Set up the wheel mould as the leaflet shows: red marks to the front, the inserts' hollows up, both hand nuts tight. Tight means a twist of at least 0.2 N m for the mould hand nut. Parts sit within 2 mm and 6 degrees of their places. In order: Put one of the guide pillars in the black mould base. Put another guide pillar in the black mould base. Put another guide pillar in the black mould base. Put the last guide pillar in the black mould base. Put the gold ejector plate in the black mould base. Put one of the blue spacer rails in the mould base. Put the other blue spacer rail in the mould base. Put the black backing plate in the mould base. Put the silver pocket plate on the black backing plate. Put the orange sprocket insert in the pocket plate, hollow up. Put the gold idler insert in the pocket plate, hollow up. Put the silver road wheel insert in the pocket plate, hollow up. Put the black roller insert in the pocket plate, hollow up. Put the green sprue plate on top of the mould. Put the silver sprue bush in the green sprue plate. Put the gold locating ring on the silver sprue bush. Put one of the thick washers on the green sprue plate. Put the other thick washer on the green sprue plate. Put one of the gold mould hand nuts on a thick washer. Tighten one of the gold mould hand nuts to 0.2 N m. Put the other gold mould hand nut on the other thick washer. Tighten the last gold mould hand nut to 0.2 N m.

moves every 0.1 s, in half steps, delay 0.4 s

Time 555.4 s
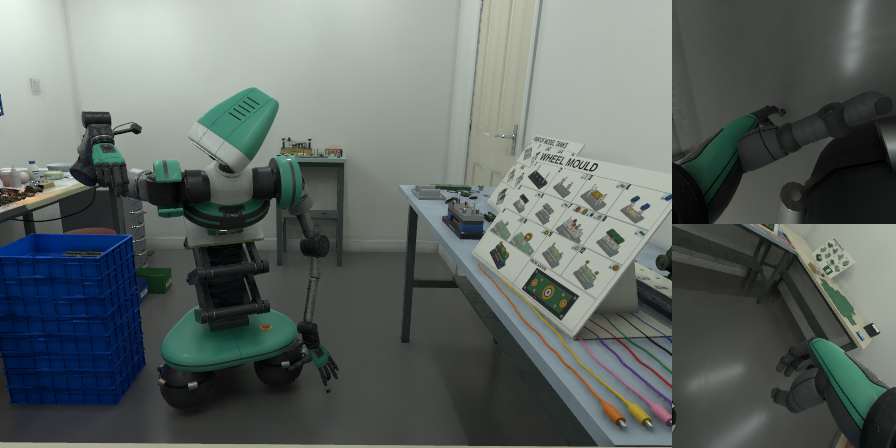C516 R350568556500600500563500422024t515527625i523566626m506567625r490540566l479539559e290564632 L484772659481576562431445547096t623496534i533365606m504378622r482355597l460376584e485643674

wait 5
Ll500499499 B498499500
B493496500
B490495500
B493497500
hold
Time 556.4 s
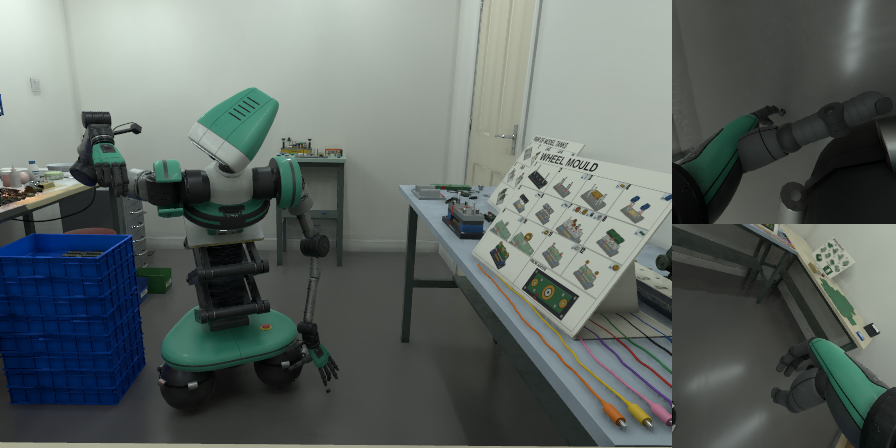C516 R350568556500600500563500422024t515527625i523566626m506567625r490540566l479539559e290564632 L484772659481576562431445547096t623496534i533365606m504372620r482355597l460376584e484643674

hold
hold
hold
hold
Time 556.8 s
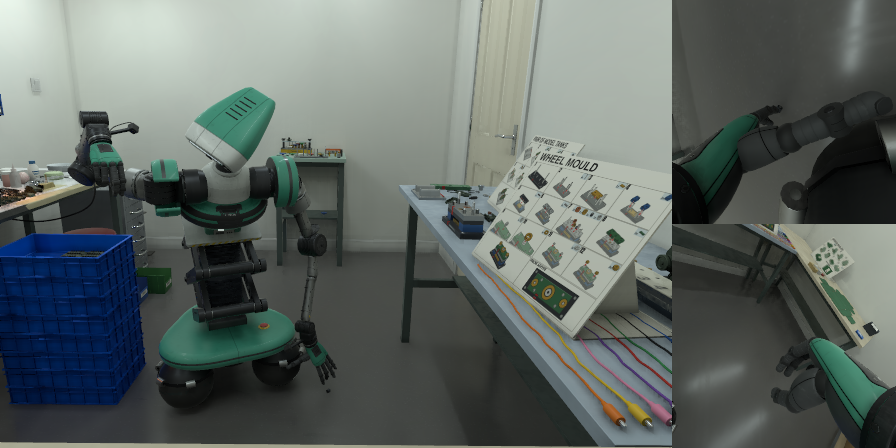C516 R347568559501600499563499422024t515527625i523566626m506567625r490540566l479539559e288564634 L482772661481577561431445547096t623496533i533365606m504372620r482355597l460375583e482643676

hold
hold
hold
L504502500500502500500
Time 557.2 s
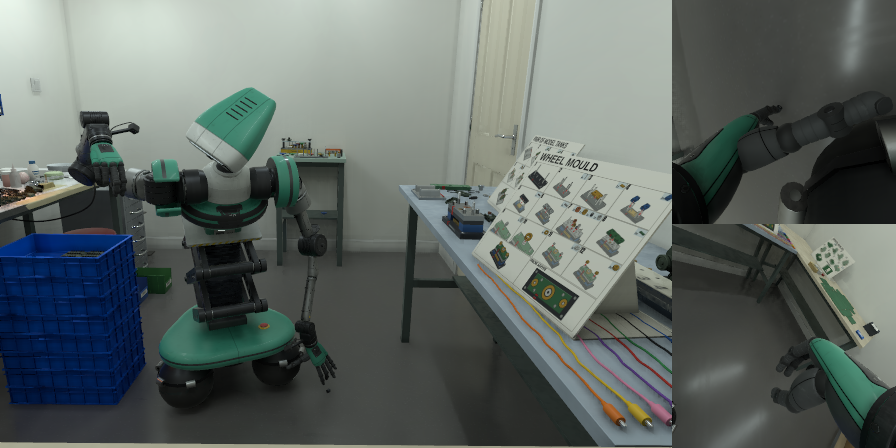C516 R348568559500600500563499422024t515527625i523566626m506567625r490540566l479539559e288564634 L482772661481576562431445547096t623496533i533365606m504372620r482355597l460375583e482643676

L507506500498504501500
L512510500497508502500
L517514496495510503500
L518516495494510502500
L518516498496510500500
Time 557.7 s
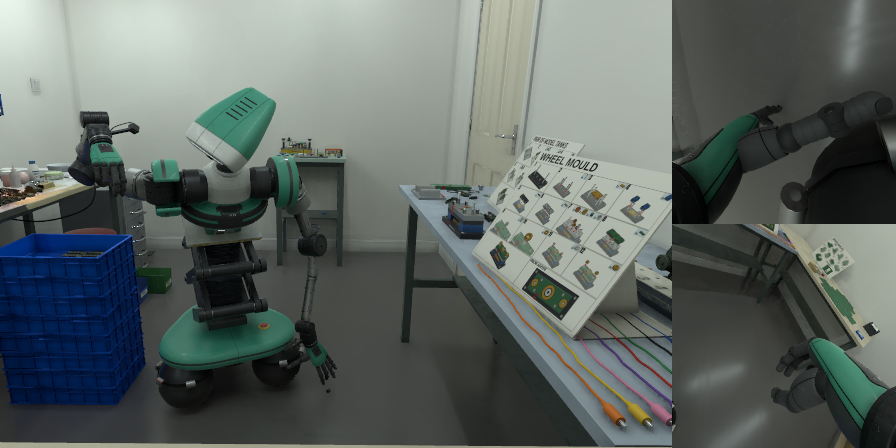C516 R348568558500600500563500422024t515527625i523566626m506567625r490540566l479539559e288564634 L482773661481576562432445548096t623496533i533365606m504372620r482355597l460375583e482644675

L513512499497508502500
L509508499497506502500
L504504500
hold
